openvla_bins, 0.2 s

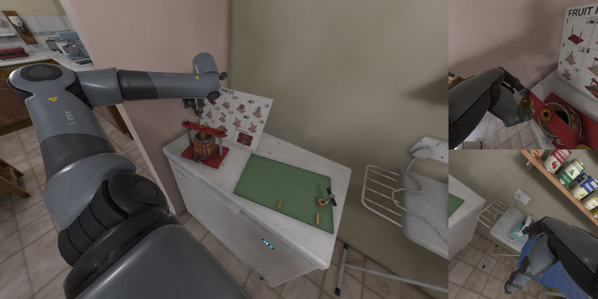R 586 199 123, 0 73 69, 67 -51 54, 96, tips 17 -13 122, 29 106 123, 6 107 125, -18 107 121. L -123 -167 663, 1 73 68, 74 46 -50, 12, tips 17 -26 124, 25 -65 125, 6 -44 64, -14 -42 56. Base. Head 42 43. Camera 594, 0 -73 -69

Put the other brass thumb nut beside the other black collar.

128 128 128 128 128 128 255 128 128 128 128 128 128 128 128 128 128 128 128 97 121 142 128 115 114 0 128 128 128 128 128 128 128 128 128 128 128 128 128 128 128 128 128
